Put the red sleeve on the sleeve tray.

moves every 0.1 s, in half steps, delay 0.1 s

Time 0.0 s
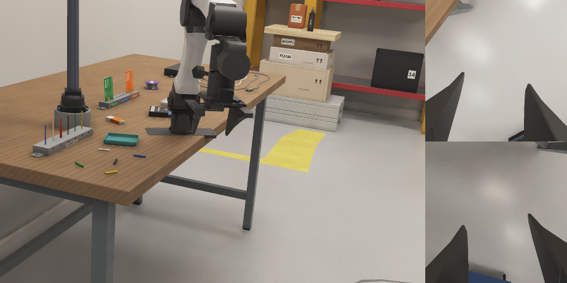C518 R364588506501600501597498524075 L505589543498600499597502526075

hold
L484494505496508500500
L458484510488518503495
L419476528484534505500
L378466546476550505497
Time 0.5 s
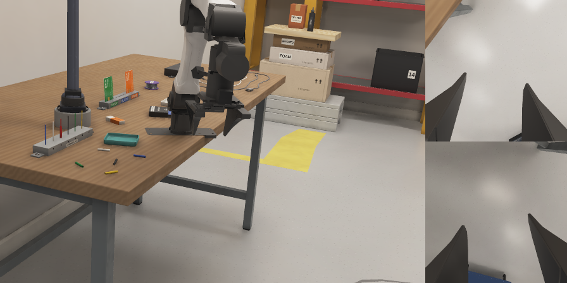C518 R364588506501600501597498524075 L504590544498600500597502524070

L346458553470560507500
L330462558470562509497
L328472558472562511500
L331482560474562511496
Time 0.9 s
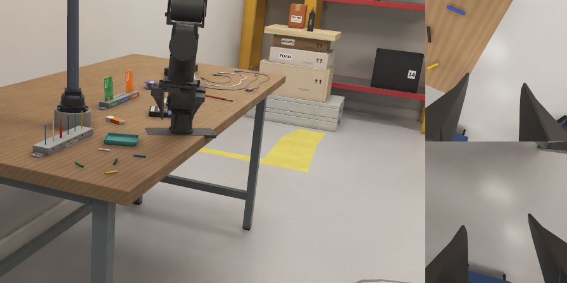C518 R364588506501600501597498524075 L482585554495600492600505496064

L333492562474560509500
L339494561474558505497
L341504559474556505500
L340518555478554503497
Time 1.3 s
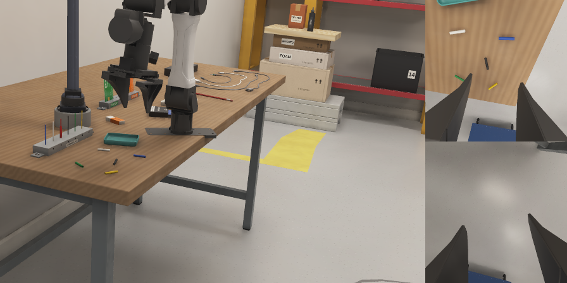C518 R364588506501600501597498524075 L457584565488598487592506461057

L336524550476554503500
L328520544474552507500
L337520534472550509500
L359526525476544507500
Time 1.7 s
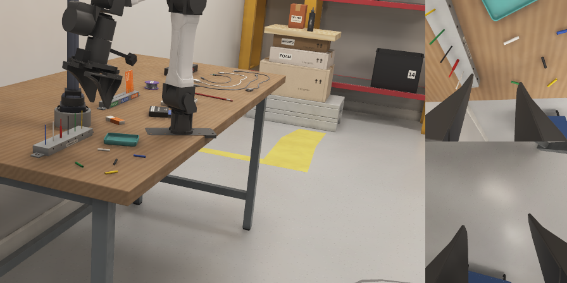C518 R364588506501600501597498524075 L433585576480597483574503433054

L396522507480532505500
L432512491482518505497
L459502480486508505497
hold
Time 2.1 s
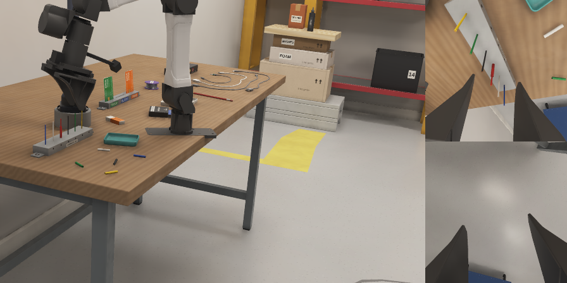C518 R364588506501600501597498524075 L420590581477596482562501421051

hold
hold
hold
L469502481496502506475
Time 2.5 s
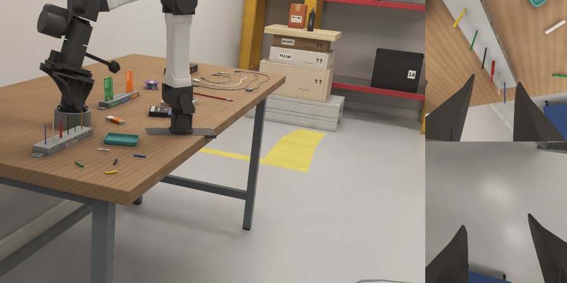C518 R364588506501600501597498524075 L419589581476595481562500421051

L455512478498504508500
L440530467500504508500
L434546459
L446558464502504506500
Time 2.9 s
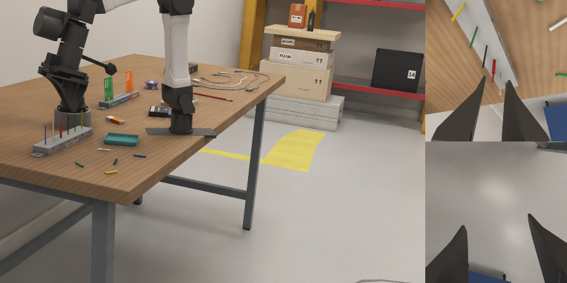C518 R364588506501600501597498524075 L416593578477596482562500421026

L463560476502504504500
L475544483
L483530489
hold
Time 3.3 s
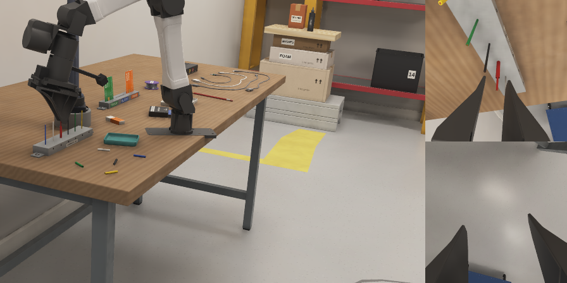C518 R364588506501600501597498524075 L412598576476595483561501421026

hold
L500532498504502500496
L502542498506502500492
L504550500
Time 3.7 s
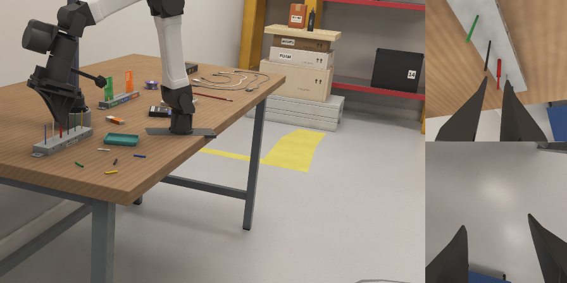C518 R364588506501600501597498524075 L412599576475595482561501421018

L506554498
L502548498
L498538496
hold
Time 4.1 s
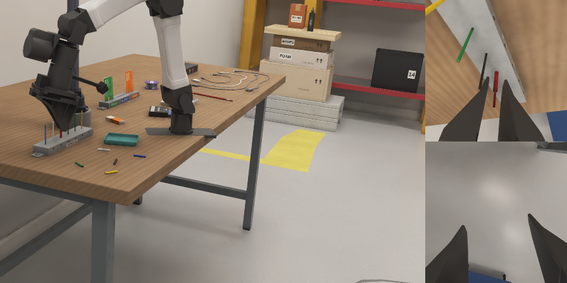C518 R364588506501600501597498524075 L413604576476596483562502421018

hold
L496520496502504502500
hold
hold
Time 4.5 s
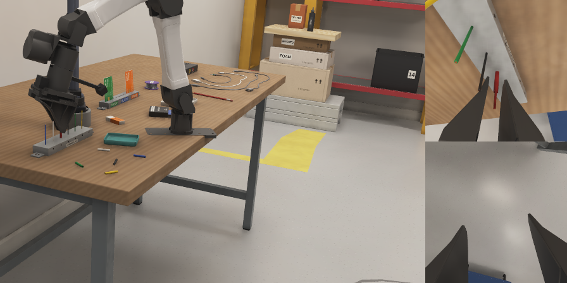C518 R364588506501600501597498524075 L412604576475595483561502421018

L500510498500504500491
L500502496498506500500
L500500496
hold
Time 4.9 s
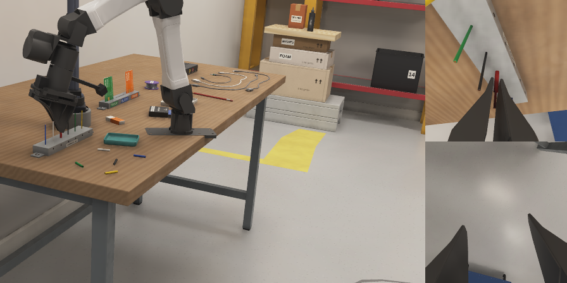C518 R364588506501600501597498524075 L412604575475595483561501421008

hold
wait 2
L500500498500504500503
L500500498500504500503
L500500498500504500496
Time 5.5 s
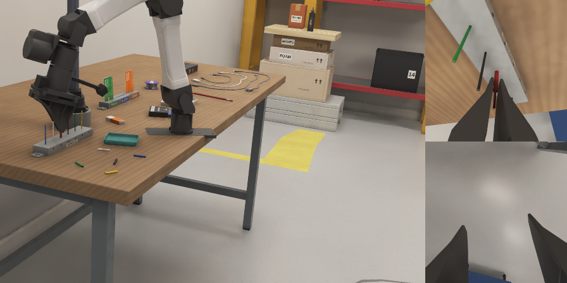C518 R364588506501600501597498524075 L412604575475595482560501420011

hold
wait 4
L500480498
L502460498498504502500
L502440498
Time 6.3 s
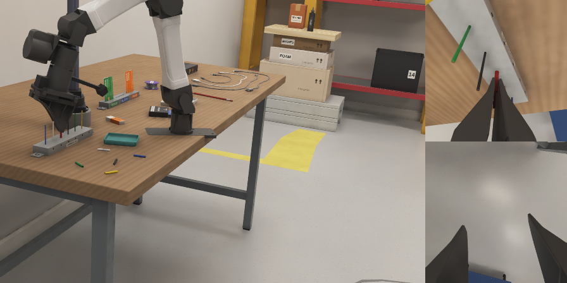C518 R364588506501600501597498524075 L412604575475595483560501420005

L502422498
L502408500
L504400502
L504402504
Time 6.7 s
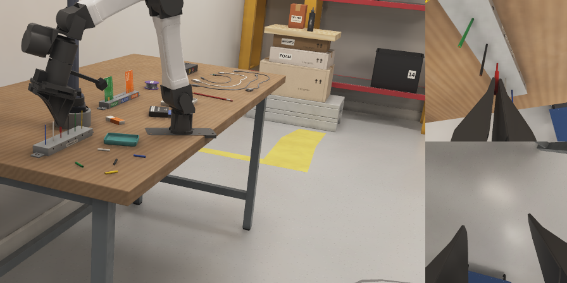C518 R364588506501600501597498524075 L412599575476595483560501420005

L506410506
L506428506
hold
L508464508
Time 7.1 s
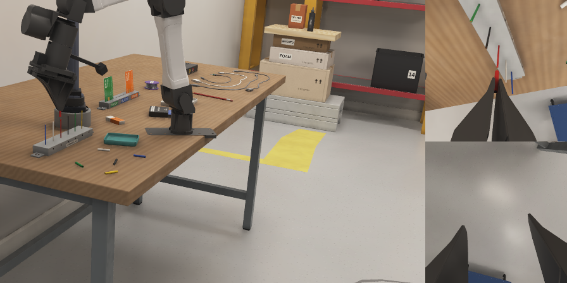C518 R364588506501600501597498524075 L412589575474595482559501420005

hold
L510476508500502500500
L529484517506502496500
L554494532512502489500
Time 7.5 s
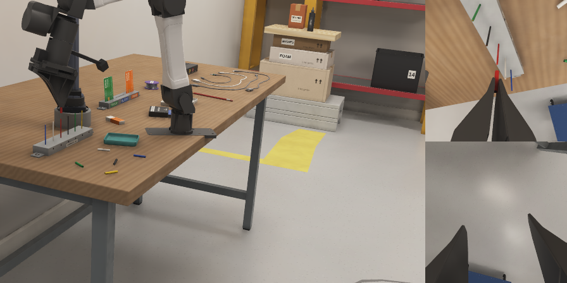C518 R364588506501600501597498524075 L412588576475595483559501419005

L588502548519502479500
L621510564527500471500
L645522571534498462500
L652532573536498458500
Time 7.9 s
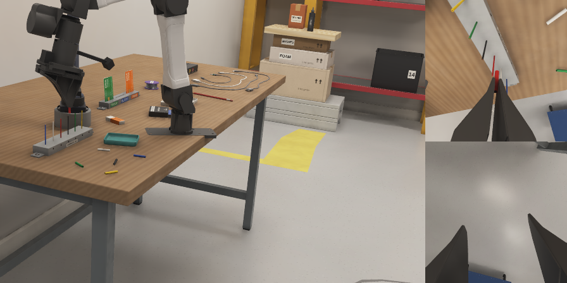C518 R364588506501600501597498524075 L419589579481597487560501420005

L653540571534500454500
L647546563530500455500
L618554549524502461500
L585554528515502471500
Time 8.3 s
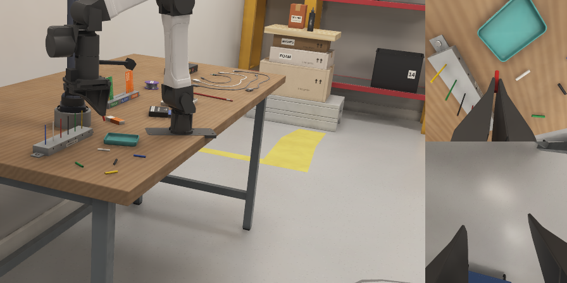C518 R364588506501600501597498524075 L439596587502600503562501422005

L553540512
hold
L514518491498502496500
hold
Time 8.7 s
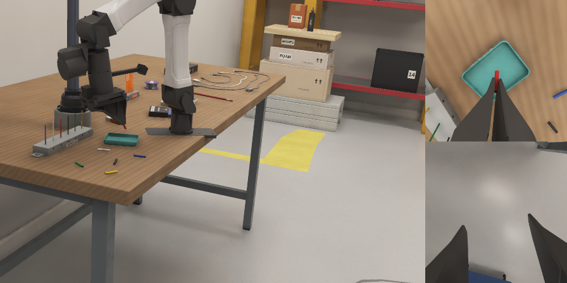C518 R364588506501600501597498524075 L449602593514598511562500422005

L505514488
L509530488498502498500
L514546489
L514556489
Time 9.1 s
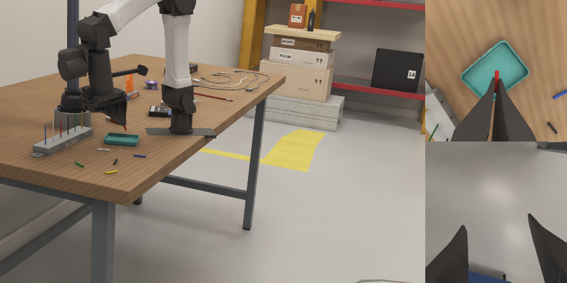C518 R364588506501600501597498524075 L449602592514599510562500422005

L510556490
hold
L501530486496504500500
hold
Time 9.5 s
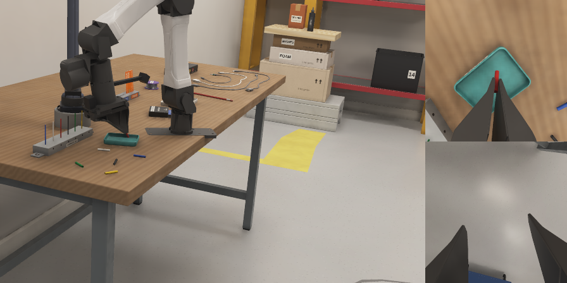C518 R364588506501600501597498524075 L451608593515598512562500422005

hold
L506516492498502498517
hold
hold
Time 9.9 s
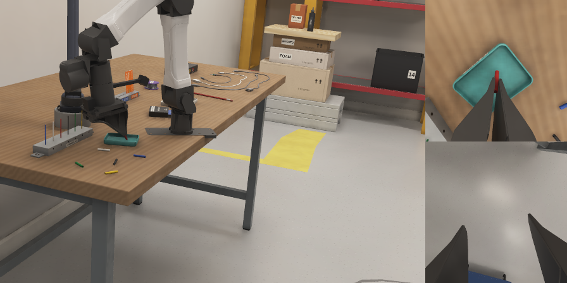C518 R364588506501600501597498524075 L450609592513599510562500421009

hold
L508508494
L510480494496502498500
L510448496494502502500
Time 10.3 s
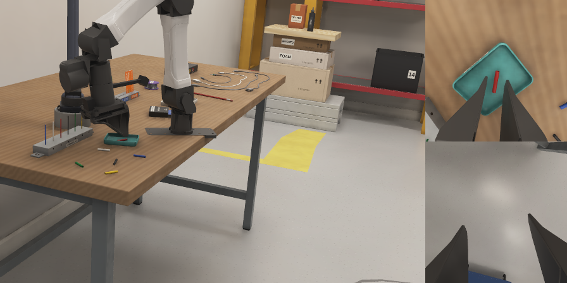C518 R364588506501600501597498524075 L450609592513599510562500421022

L504414500492502510500
L500384506491500518500
L498364506489500523500
L503366512489502521540
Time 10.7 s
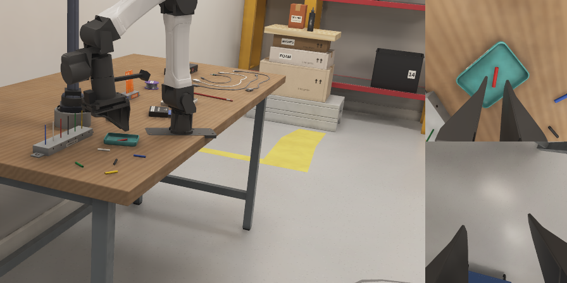C518 R364588506501600501597498524075 L450602591510599508562500422022

L511384516495502514540
L513408517498502510540
L513436519502502506520
L513460517
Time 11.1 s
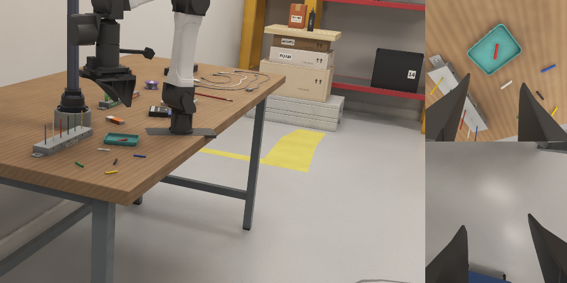C518 R364588506501600501597498524075 L448586591500600499562500422071

hold
hold
hold
hold
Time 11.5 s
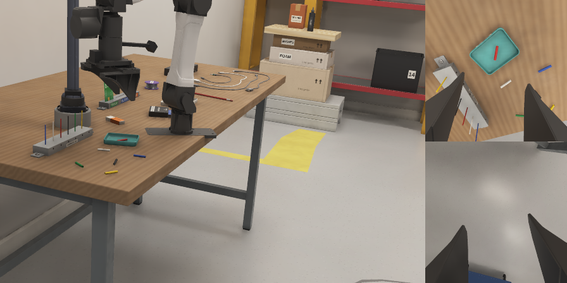C518 R364588506501600501597498524075 L450583592500600501562500422075

hold
hold
hold
hold
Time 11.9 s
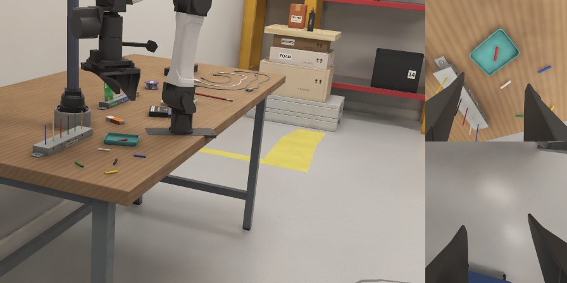C518 R364588506501600501597498524075 L450583592501600501562500422075

hold
hold
hold
